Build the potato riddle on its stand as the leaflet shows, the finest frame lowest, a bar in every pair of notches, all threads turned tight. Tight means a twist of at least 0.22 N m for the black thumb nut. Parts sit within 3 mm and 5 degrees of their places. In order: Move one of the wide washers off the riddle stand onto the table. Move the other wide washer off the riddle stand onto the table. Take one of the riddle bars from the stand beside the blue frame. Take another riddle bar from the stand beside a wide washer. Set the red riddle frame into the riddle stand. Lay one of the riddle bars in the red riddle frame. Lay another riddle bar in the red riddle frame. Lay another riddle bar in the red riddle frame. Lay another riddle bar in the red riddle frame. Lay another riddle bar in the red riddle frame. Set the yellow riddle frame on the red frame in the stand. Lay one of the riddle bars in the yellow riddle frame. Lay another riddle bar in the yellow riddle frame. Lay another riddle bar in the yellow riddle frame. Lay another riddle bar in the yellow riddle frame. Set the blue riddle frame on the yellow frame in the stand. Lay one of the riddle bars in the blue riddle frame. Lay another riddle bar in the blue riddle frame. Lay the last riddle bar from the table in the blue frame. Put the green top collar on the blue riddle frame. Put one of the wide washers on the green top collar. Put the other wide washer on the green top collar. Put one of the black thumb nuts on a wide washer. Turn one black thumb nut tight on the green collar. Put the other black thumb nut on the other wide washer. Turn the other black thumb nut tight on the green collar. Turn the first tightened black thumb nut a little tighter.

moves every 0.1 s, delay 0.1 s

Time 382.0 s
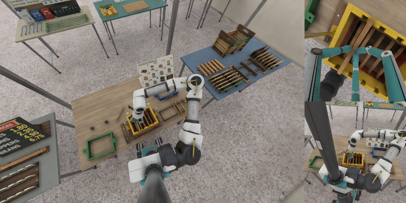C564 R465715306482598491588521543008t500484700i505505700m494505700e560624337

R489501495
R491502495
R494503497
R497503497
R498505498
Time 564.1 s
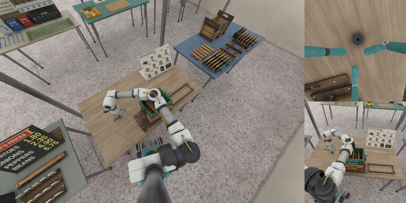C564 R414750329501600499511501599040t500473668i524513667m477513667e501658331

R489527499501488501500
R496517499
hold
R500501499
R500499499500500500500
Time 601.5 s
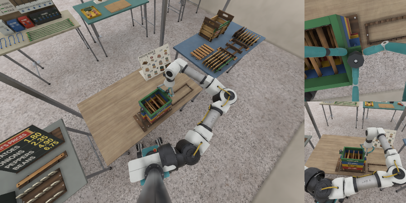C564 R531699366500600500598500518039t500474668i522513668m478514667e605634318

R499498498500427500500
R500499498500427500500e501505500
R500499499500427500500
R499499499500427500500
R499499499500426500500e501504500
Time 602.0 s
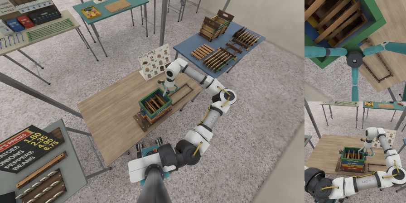C564 R531699366500600500528500596039t500474668i522513668m477513668e606636319

R499499499500426500500
R499499499500431499500
R499499498500452499500
R499498499500475500500
hold
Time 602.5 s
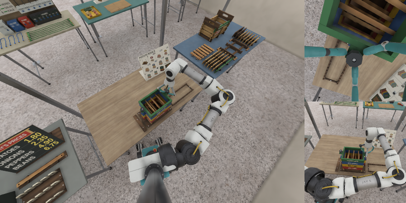C564 R531699367500600500437500578039t500474668i522513668m477513668e605638319

hold
hold
R499499498500499500500t500503500i497499500m503499500
Rt500505500i495498500m505498500
R499499498500503500500t500505500i495498500m505498500
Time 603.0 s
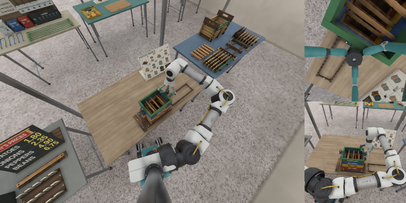C564 R531699366500600500434500575034t500476668i520512668m480512668e606638319

R499499499500511500500t500500499i496497500m505497500e501497498
R499499499500531500500i496497500m500499500
R499499499500550499500t500504498i497499498m502498498
R499498498500563499500t500510496i492497495m507495495
R499498499501567500500t500514494i488494493m513492493e501496498
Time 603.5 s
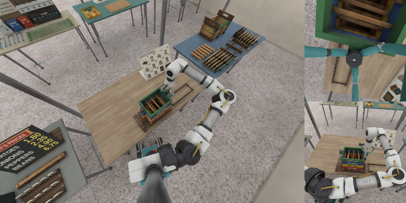C564 R531699366500600500479500598029t500478667i516509667m482511668e605636319

R499498499501568500500t500514493i487492492m515491491
R499498499501569500500
R499498499500569500500t500512494i487494493m514490492
R499498499500569500500e500497499
R499497499500568500500
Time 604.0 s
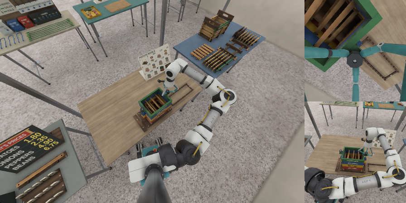C564 R531699366500600500574500567027t500480666i516509667m483511667e605635318

R498497499500568500500
R498498499500569500500
R498497499500569500500e502498498
R498497499500569500500
R498497499500568500500e501496498
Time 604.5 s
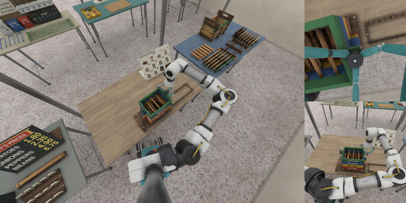C564 R531699366500600500595500470026t500480666i516509667m483512667e605634318

R498498499500568499500
R498497499500569499500t500510495i486494493m513488492
R498497499500569499500e501495498
R498497499501565500500
R497497499501546500500i484495492m512486491
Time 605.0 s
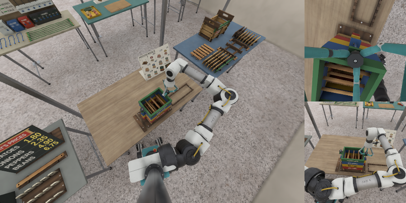C564 R531699366500600500523500403026t500481666i518507667m485514667e605632318

hold
Ri482499492m509484492
hold
Ri481501492m508483492
R497497499500504500500
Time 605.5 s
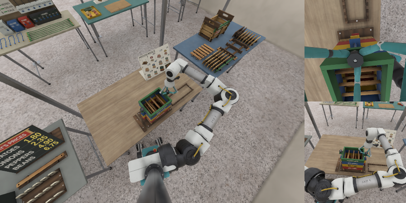C564 R531699366500600500503500400026t500481666i518506667m486514667e605632317

R497497499500523500500m508482491
R497497499500544500500
R497497500500560499500i481501491e498495500
R497497500500561499500
R496497500500544500500
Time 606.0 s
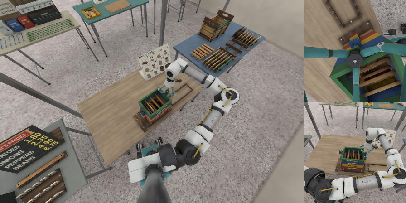C564 R531699366500600500445500416026t500481666i517508667m484512667e605630317

R497497500500523500500
hold
hold
hold
R497497501500520500500t500509496i482501492m510483491
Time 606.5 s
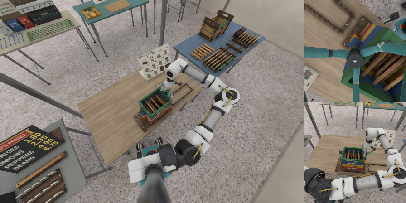C564 R531699366500600500430500429026t500481666i516508667m484512667e605630317

R497497501500539500500
R497497501500553500500e499495499
R497497501500554500500
R497497501500539500500
Rm510482491
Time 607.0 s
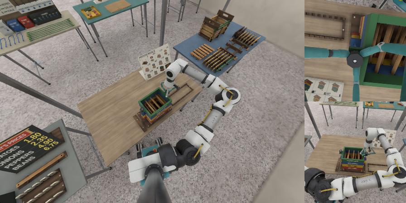C564 R531699366500600501401500485026t500480667i517508667m484512667e605628317

R498497501499507500500
hold
hold
R498497501500522500500
R498497501500539500500
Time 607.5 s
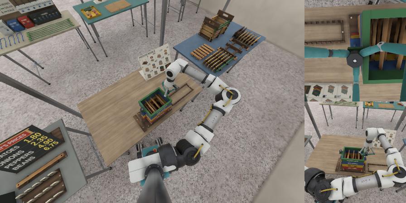C564 R531699366500600500400500495026t500480667i517507667m484512667e605628317

R498497501500537500500
R498497501500521500500
hold
hold
hold
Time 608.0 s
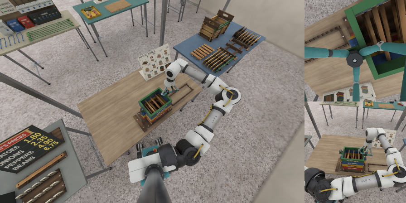C564 R531699366500600501404500527026t500480667i518506667m485512667e605628317

R499498500500503500500t500507497i488498495m509490494
R499499500t500503499i495501498m502495498
R499499500499499500500t500499500i500501500m499500500
R499499499499490500500t500499500i500502500m498500500
R498499499499469499500t500498500i500502500m498500500e501501500
R498499499500449499500t500498500i500503500m498500500
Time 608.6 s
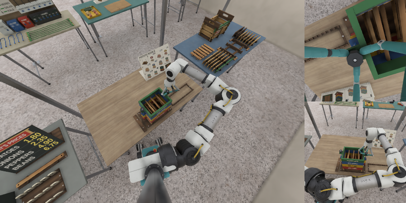C564 R531699366500600500401500515030t500478667i520506667m483513667e605628317

R499499499500435499500t500496500i502503500m496502500
R499499499500431500500t500497499i503502499e502505500
R500499499500430500500i503502500m497501500
R500499498500430500500t500501500
R499499498500429500500i500502500m499499500
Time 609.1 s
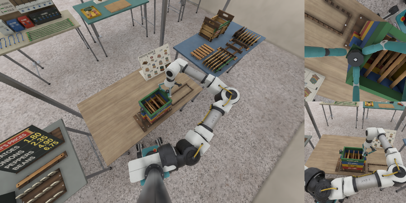C564 R531699366500600500436500424038t500474667i523510667m479515667e605630317

R499499499500429500500t500500501i499502500m499499500e502505500
R499499499500429500500i499502500m499499500
R499498499501434500500
R499498498501454500500
R499499498500476500500
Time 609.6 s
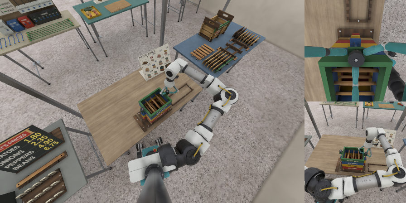C564 R531699366500600500529500404038t500474668i522512667m478513667e606632318

hold
hold
hold
R500499499500499500500t500503500i498499500m502498500
Rt500505500i496498500m504497500
R500499499500503500500t500505500i496498500
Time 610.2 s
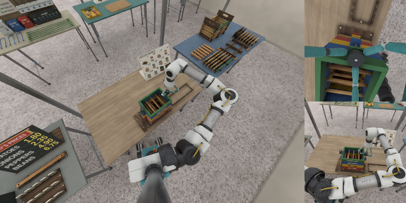C564 R531700366500600500536500407036t500476668i521512667m479512667e606633318

R499498499501510500500t500505500i496498500m504498500
R499498499501520500500t500505500i501501500m500500499
R499498499500527500500t500501499i499500499m501499499e501497498
R499499498500523500500t500504497i492497497m506496497
Rt500508494i486493493m512493494
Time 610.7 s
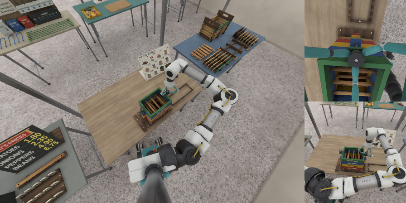C564 R531699366500600500513500401030t500481668i520511667m482511667e606631317

Rt500512493i484492492m514492493
Rm512493493
hold
R500498498500504500500
R500498498500525500500
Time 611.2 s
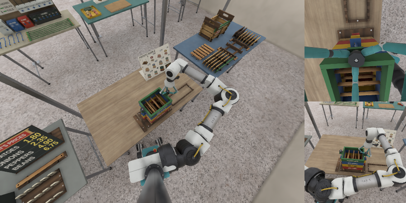C564 R531699366500600500506500400026t500482666i519509667m484509666e606631317

R500498498500549500500
R500498498500566500500
R499498497501569500500i482498493m509489494e501496498
R498498498500549500500t500510495i482503493m508485494
R498497497500526500500i481507493m505481493
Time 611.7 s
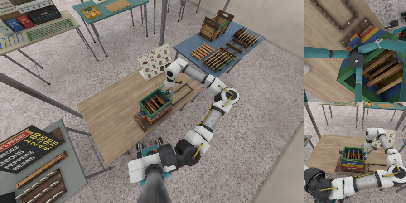C564 R531700366500600500431500427026t500482666i521500666m489517666e605630317

hold
Ri480509493m504480493
Ri480510493m503479493
Rt500507497i486503495m506488495
Rt500503499i495502499m502495499
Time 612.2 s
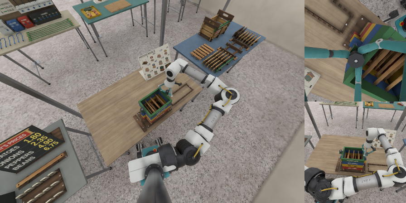C564 R531700366500600500427499432026t500482666i520501666m488516666e605630317

Rt500499500i501500500m501501500
Ri501501500m499501500
R498498498t500499500i501502500m498501500
Rt500499500i501503500m497501500
Rt500495500i504506500m494501500
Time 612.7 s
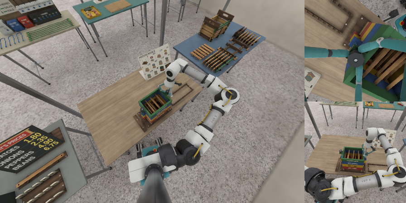C564 R531699366500600500426499433032t500479667i523501667m487518666e605630317

Rt500493500i504508500m493499501
Ri501510501m493497501
Rt500499501i498507501m495496501
R499497499
R499487498501496500500i498501500
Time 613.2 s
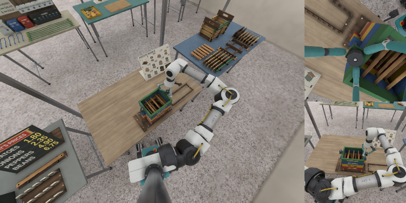C564 R531699366500600500426500433041t500473667i524513668m477514667e605630317

R497477497501489500500
R488476490500473500500
R479483482500457499500
R474491478500446499500e491496506
R474495478500442500500e491497506
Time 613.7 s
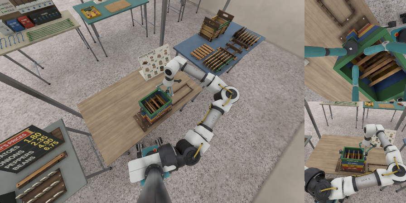C564 R526692362500600500463500407040t500474668i523513668m477514667e603627318

R476496480500441500500
R477497481500440500500
R478497482500440500500
R479497483500441500500
R481497483499441500500e492501506
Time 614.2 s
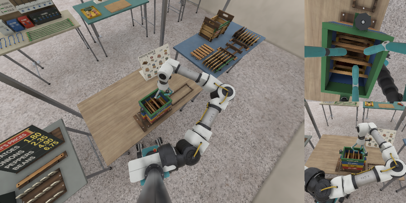C564 R516691354500600501551500414040t500474668i523513668m477514667e598628322

R481497484499441500500
R481497484500441500500
R481497484500441500500
R482498484500441500500e490504507
R482498485500441500500e491502506
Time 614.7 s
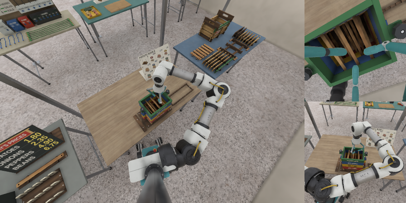C564 R508690347500600500599500486040t500474668i523513668m477514667e593628326

R482498485500441500500e491502506
R481497485500440500500e491504507
R482497485499440500500e489506508
R481497484499441500500e489506508
R481497484500441500500e489504507
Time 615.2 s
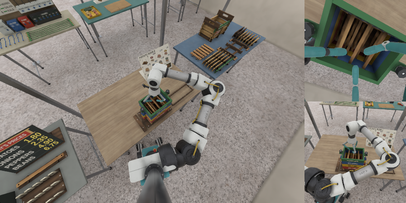C564 R500690341500600500571500570040t500474668i523513668m477514667e587629329

R481498484500441500500
R481497484500441500500
R480497484500441500500
R480497483500441500500e484506508
R479498482500441500500e482505508
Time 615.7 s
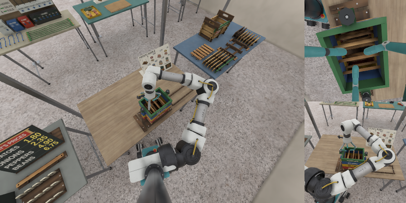C564 R492689335500600500489500599040t500474668i523513668m477514667e579630333

R478497481500441500500e480502507
R476497480500440500500
R474498478500441500500
R473499478500444500500
R478505481500456499500
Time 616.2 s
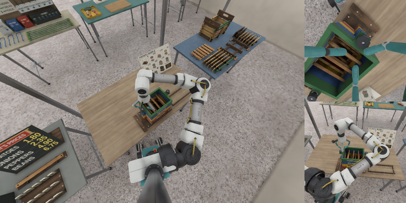C564 R482688326500600500415500553040t500474668i523513668m477514667e568631337

R485510487500471500500
R493510493500485500500
R497505497
hold
hold
